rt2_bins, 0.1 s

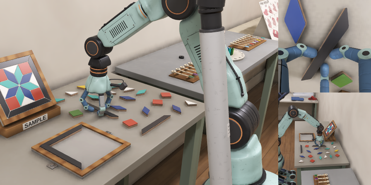R 453 40 1, 1 0 -100, 6 100 0, 28, tips 0 -24 132, 16 10 133, -20 11 133. Base. Camera -327 895 597, 53 -75 -40, -80 -59 5

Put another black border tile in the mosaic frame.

0 128 128 128 128 128 128 226 128 129 128 126 127 127 130 127 127 128 128 128
